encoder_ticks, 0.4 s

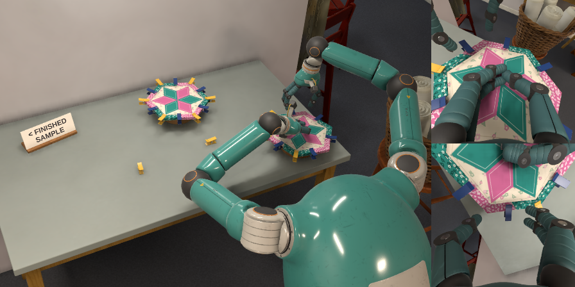R joints 124 68 -77 78 105 -92 -38, 613 -224 907, 3 12 -99, 22 97 12, 74, tips 0 -46 145, 12 46 147, -12 45 147. L joints 96 31 -48 104 58 -58 114, 522 -180 886, 29 -78 -55, -90 -41 12, 0, tips 0 7 143, 12 -2 146, -12 -2 143. Torso joints 322. Base. Camera -693 833 2182, 65 -36 -67, -45 -89 5
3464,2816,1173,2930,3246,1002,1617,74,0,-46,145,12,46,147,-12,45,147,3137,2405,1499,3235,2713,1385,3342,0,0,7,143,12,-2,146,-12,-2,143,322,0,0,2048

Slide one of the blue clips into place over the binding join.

3466,2776,1163,2868,3227,987,1717,37,0,-26,145,12,26,147,-12,24,147,3123,2400,1486,3227,2710,1388,3337,0,0,7,143,12,-1,146,-12,-7,146,325,0,0,2048
